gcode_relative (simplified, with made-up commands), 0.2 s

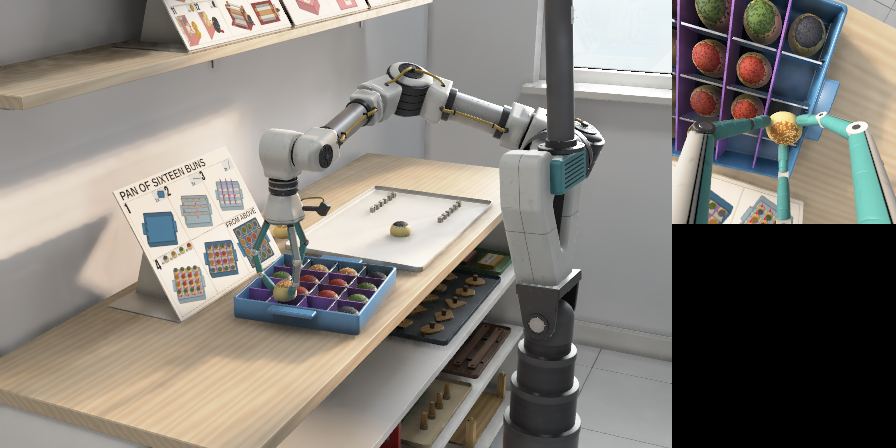R 468 286 72, 0 0 -100, 2 100 0, 40, tips 0 -27 199, 23 13 199, -23 13 199. Base. Camera -609 1709 821, 53 -79 -33, -83 -55 0

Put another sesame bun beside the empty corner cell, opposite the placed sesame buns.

G91 G1 X0.0 Y-0.6 Z-9.7 A0.0 B0.0 C0.0 S25.3
